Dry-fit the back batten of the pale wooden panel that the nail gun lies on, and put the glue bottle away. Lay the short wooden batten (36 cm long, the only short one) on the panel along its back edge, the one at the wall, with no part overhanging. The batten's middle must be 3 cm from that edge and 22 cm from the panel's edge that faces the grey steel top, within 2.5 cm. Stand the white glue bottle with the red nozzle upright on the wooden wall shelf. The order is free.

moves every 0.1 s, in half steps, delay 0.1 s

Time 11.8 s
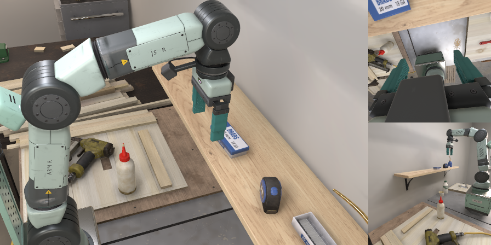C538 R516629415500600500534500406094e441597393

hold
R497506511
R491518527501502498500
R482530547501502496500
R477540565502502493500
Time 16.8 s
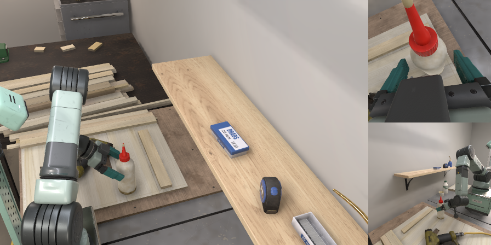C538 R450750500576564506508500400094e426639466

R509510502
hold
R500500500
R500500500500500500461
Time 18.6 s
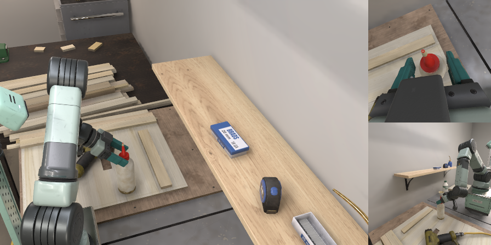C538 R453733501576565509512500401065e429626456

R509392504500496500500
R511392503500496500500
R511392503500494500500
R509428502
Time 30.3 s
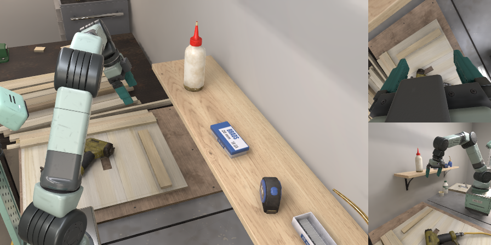C538 R460679515538593502497503400094e445610434

R495598520501524525500
R497594518504526520500
R497586518507528517500
R497578518510532512500
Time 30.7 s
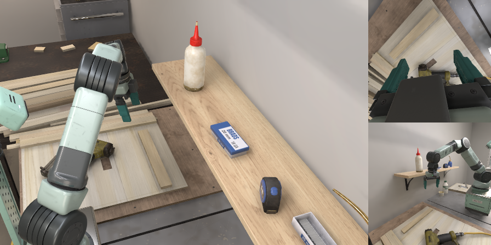C538 R458702520520598497478501402094e452619444

R497576518510534512500
R497576518510532512500e521532523
R499574519509532510500e521534523
R500576521509534510484
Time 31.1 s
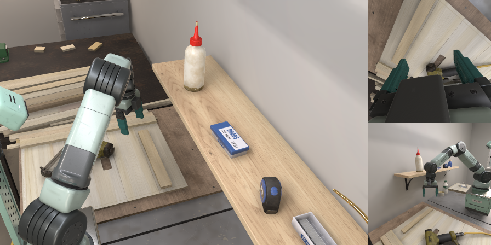C538 R458719524510599500454504411094e456626450

R502576520512534511500
R506574521512532511500
R510574522510532512500
R513574523509534510500
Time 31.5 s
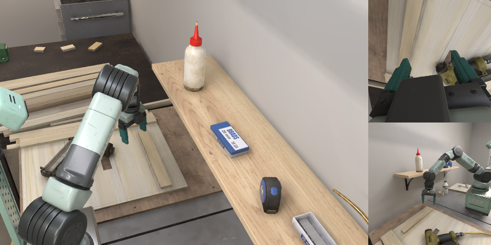C538 R458735528503600505433506426078e459634456

R520570526511534509500
R520566528509532510500
R526562526509530510500
R523554523509528510500e526546511
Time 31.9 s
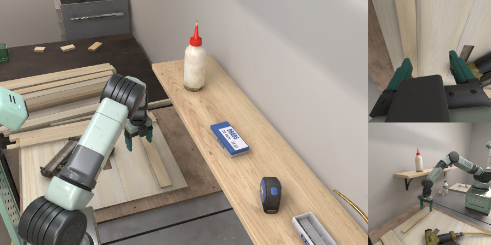C538 R462751534497599512416504445078e462644461

R522544519509524508500
R519536517506518507500
R516526514503514503500
R511518509503510503500
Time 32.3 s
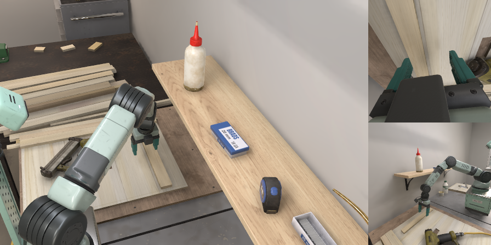C538 R467761538493598518408501461078e467653464

R504508505
hold
R500500500
hold
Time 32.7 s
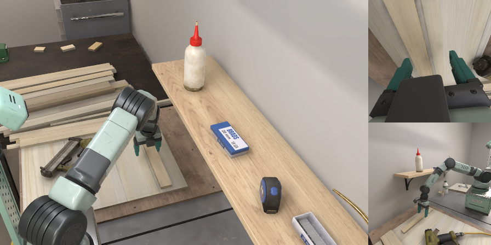C538 R468763539493598520406500466078e468655464

R502502501
R510510512
R521520523
R524530526
R521538523500502500500
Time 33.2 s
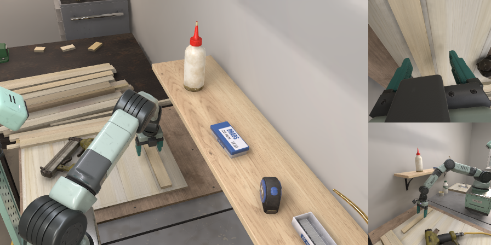C538 R471766542493598520406500465078e469659465

R513538515
R506532507
R502520501
R502510499
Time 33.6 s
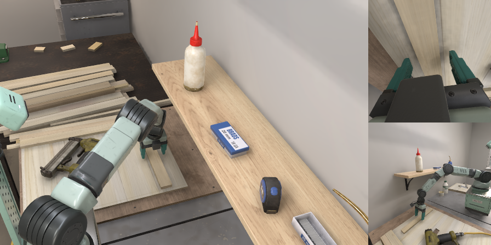C538 R474773545493598519406500466078e469669468

hold
hold
R500500500500500500460
R500500500500500500460
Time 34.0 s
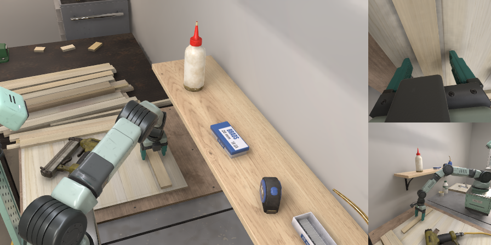C538 R474775545493598520406500466078e469670468

R500500500500500500460
R500500500500500500472
hold
hold
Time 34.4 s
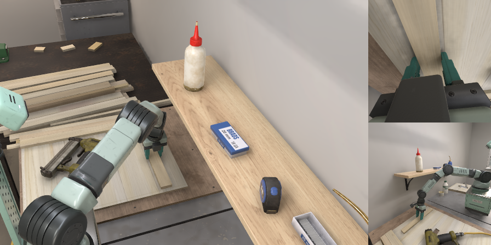C538 R474775545493598520406500466045e469670468

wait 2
R503480503
R509464508
R524472524
R538492537
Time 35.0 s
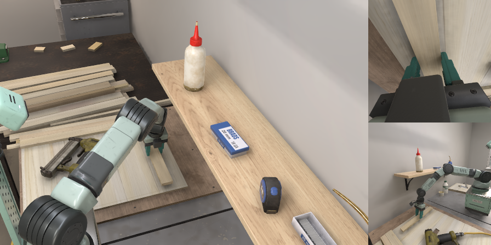C538 R475770547493598520406500466045e469668468

R538508537
R532516531
R520522519
R509522510
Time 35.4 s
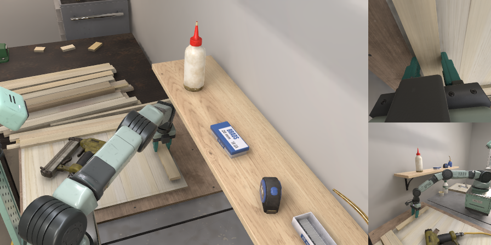C538 R483772554492598519406499466045e468680470

R503514503
R502506501
R502502499
hold
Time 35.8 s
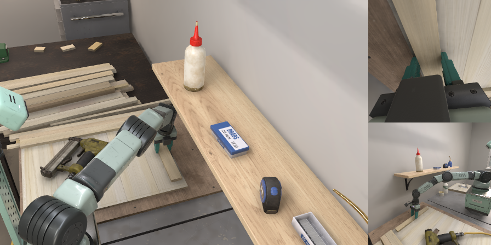C538 R484774555493598520406500466045e468685471

R500500500
hold
hold
R500500500500500500521
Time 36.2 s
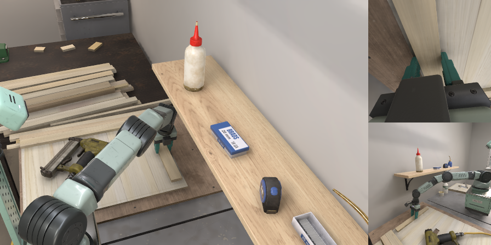C538 R484775555493598520406500466045e468686471

hold
hold
hold
R500498500500500500528
